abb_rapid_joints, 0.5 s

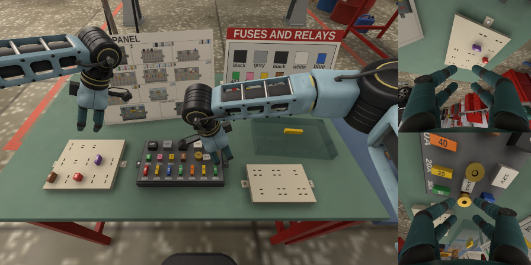R joints 96 17 -105 101 -94 92 -112, 425 -63 74, 9 -29 -95, 96 28 0, 31, tips 18 -24 131, 19 24 131, -19 23 131, -19 -23 131. L joints 111 44 -115 95 -88 107 -114, 468 314 160, -18 47 -87, -94 -35 0, 25, tips 19 20 131, 19 -21 131, -19 -21 131, -19 20 131. Torso joints 698. Base. Head 0 52. Camera 130 1 541, 62 0 -78, 0 -100 0
T_ROB_R: MoveAbsJ [96.2,16.9,-105.2,101.4,-93.8,92.2,-111.9], vmax, fine, tool0;
T_ROB_R: g_MoveTo 31.2;
T_ROB_R: Set_thumb [18.2,-23.7,131.3];
T_ROB_R: Set_index [18.6,23.7,131.2];
T_ROB_R: Set_middle [-18.6,23.1,131.1];
T_ROB_R: Set_ring [-18.6,-22.8,130.6];
T_ROB_L: MoveAbsJ [111.1,43.9,-114.8,94.7,-87.5,106.7,-114.2], vmax, fine, tool0;
T_ROB_L: g_MoveTo 24.6;
T_ROB_L: Set_thumb [19.1,20.1,130.6];
T_ROB_L: Set_index [18.6,-20.7,130.9];
T_ROB_L: Set_middle [-18.6,-20.7,131.3];
T_ROB_L: Set_ring [-18.6,20.0,130.7];
Set_torso [697.5];
Set_base [0.0,0.0,0.0];
Set_head [0.0,51.5];

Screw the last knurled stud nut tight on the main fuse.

T_ROB_R: MoveAbsJ [99.2,25.2,-108.4,114.9,-106.7,77.8,-162.5], vmax, fine, tool0;
T_ROB_R: g_MoveTo 31.3;
T_ROB_R: Set_index [18.6,23.6,131.2];
T_ROB_R: Set_middle [-18.6,23.3,131.2];
T_ROB_R: Set_ring [-18.6,-22.1,130.7];
T_ROB_L: g_MoveTo 24.5;
T_ROB_L: Set_index [18.6,-20.2,130.9];
T_ROB_L: Set_middle [-18.6,-20.8,131.4];
T_ROB_L: Set_ring [-18.6,20.4,130.8];
Set_base [0.0,0.1,0.0];
